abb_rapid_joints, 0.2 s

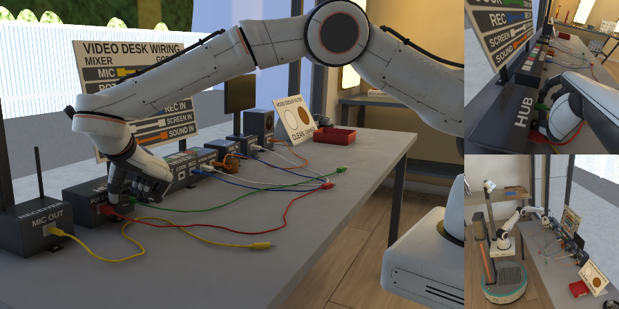R joints -41 54 61 -70 95 122, 708 336 31, 39 3 -92, 4 -100 -1, 0, tips 22 53 153, 35 85 158, 9 64 89, -14 61 79, -32 60 72. Torso joints 394. Base. Camera -49 827 372, 65 -72 -25, -74 -67 0
MoveAbsJ [-41.3,53.5,61.2,-70.2,94.5,122.0], vmax, fine, tool0;
g_MoveTo 0.4;
Set_thumb [22.1,52.7,152.5];
Set_index [35.1,84.8,158.1];
Set_middle [9.4,63.9,88.8];
Set_ring [-14.4,61.3,79.1];
Set_little [-31.7,59.8,72.0];
Set_torso [394.3];
Set_base [0.0,0.0,0.0];

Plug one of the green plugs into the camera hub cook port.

MoveAbsJ [-41.5,53.9,60.8,-70.5,94.8,122.0], vmax, fine, tool0;
g_MoveTo 5.3;
Set_thumb [22.1,47.6,152.5];
Set_index [35.1,86.8,157.1];
Set_middle [9.4,63.9,89.8];
Set_ring [-14.3,61.3,80.1];
Set_little [-31.0,59.8,72.2];
Set_base [0.2,0.0,0.0];
